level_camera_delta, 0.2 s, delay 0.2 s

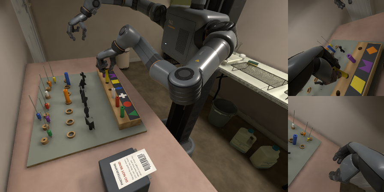R -364 294 906, 0 100 -1, -94 0 -34, 34, tips 16 21 123, 26 72 124, 6 73 125, -13 40 67. L -157 371 678, -4 100 -2, 99 3 -10, 6, tips 17 -33 123, 24 -56 124, 6 -57 124, -14 -43 57. Base. Camera 1315, 6 60 79, 100 -10 0

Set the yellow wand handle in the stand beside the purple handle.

R500500500500500500501t500500500i500500500m500500500r500500500 L499510502498500502494t503475490i499512495m500516491r500500500 B500500500
